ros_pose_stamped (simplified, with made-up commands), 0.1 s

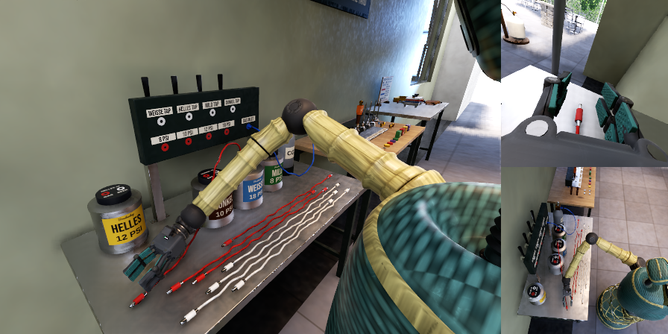R 662 217 88, -27 91 -32, 96 29 1, 55. Base. Camera 81 315 638, 69 -60 -39, -66 -75 0
pose: {position: {x: 0.6617, y: 0.2172, z: 0.0880}, orientation: {x: -0.482, y: -0.653, z: -0.351, w: 0.467}}
gripper: {position: 0.0555}
base: {forward: 0.0000, left: 0.0000, turn_left: 0.000}

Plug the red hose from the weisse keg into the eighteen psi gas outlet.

pose: {position: {x: 0.6691, y: 0.2207, z: 0.0598}, orientation: {x: -0.450, y: -0.672, z: -0.327, w: 0.489}}
